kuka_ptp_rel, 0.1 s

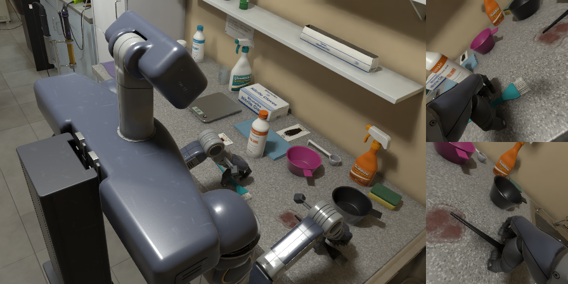R joints 1 21 0 95 1 -80 -2, 546 -207 916, 0 0 -100, 100 0 0, 23, tips 16 20 107, 17 73 107, 6 43 74, -10 40 66, -21 39 60. L joints 8 9 -19 110 -1 -83 6, 468 137 916, 0 0 -100, -100 10 0, 23, tips 16 -20 107, 16 -74 107, 6 -43 74, -10 -40 66, -21 -39 59. Torso joints 639. Base. Camera -199 -474 1797, 52 59 -62, 80 -59 10

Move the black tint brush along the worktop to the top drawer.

R: PTP_REL {A1 0.00, A2 -0.09, A3 0.00, A4 -0.11, A5 0.00, A6 0.20, A7 0.00}
R: GRIP(22.6)
L: PTP_REL {A1 0.14, A2 -0.28, A3 0.09, A4 -0.19, A5 0.04, A6 0.47, A7 -0.23}
L: GRIP(23.8)
